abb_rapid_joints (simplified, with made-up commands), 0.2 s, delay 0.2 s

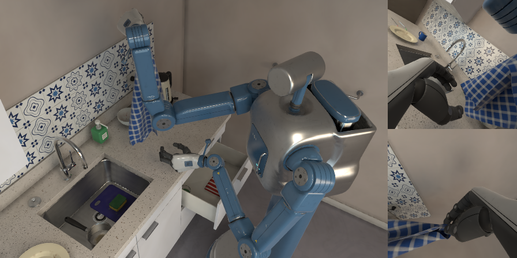R joints 76 4 -4 98 -87 -110 -41, 592 -504 1725, -48 -64 -60, 56 -75 35, 0, tips 23 53 178, 35 70 178, 8 67 176, -15 61 80, -31 59 72. L joints 19 6 -75 114 -40 -59 137, 497 -328 1151, 32 -91 -25, -94 -33 0, 55, tips 21 -28 176, 33 -105 178, 9 -104 178, -14 -57 94, -31 -55 85. Torso joints 607. Camera 726 867 2432, -21 -70 -68, -97 25 5
T_ROB_R: MoveAbsJ [75.9,4.1,-3.5,97.7,-87.0,-110.1,-41.1], v10, fine, tool0;
T_ROB_R: g_MoveTo 0.0;
T_ROB_R: Set_thumb [23.0,53.4,177.7];
T_ROB_R: Set_index [34.8,70.1,177.8];
T_ROB_R: Set_middle [8.2,66.9,176.4];
T_ROB_R: Set_ring [-14.6,60.7,79.5];
T_ROB_R: Set_little [-31.3,59.4,72.3];
T_ROB_L: MoveAbsJ [18.7,6.0,-75.3,114.2,-39.5,-59.3,136.6], v10, fine, tool0;
T_ROB_L: g_MoveTo 54.8;
T_ROB_L: Set_thumb [21.3,-28.3,176.5];
T_ROB_L: Set_index [33.4,-104.5,177.9];
T_ROB_L: Set_middle [9.2,-104.1,177.8];
T_ROB_L: Set_ring [-13.8,-57.1,94.1];
T_ROB_L: Set_little [-30.5,-55.4,84.8];
Set_torso [607.1];

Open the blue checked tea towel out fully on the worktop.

T_ROB_R: MoveAbsJ [75.9,4.0,-3.6,97.7,-87.1,-110.1,-41.1], v10, fine, tool0;
T_ROB_R: Set_thumb [29.3,110.6,146.8];
T_ROB_R: Set_index [25.6,45.5,165.1];
T_ROB_R: Set_middle [5.9,44.4,161.4];
T_ROB_R: Set_ring [-15.0,61.2,79.2];
T_ROB_R: Set_little [-30.6,59.4,72.4];
T_ROB_L: MoveAbsJ [23.6,-1.8,-76.0,102.4,-36.9,-55.1,138.5], v300, fine, tool0;
T_ROB_L: g_MoveTo 54.4;
T_ROB_L: Set_thumb [21.7,-28.7,176.8];
T_ROB_L: Set_index [33.4,-104.3,177.9];
T_ROB_L: Set_middle [9.2,-104.3,177.8];
T_ROB_L: Set_ring [-14.3,-57.0,94.1];
T_ROB_L: Set_little [-30.1,-55.1,85.0];
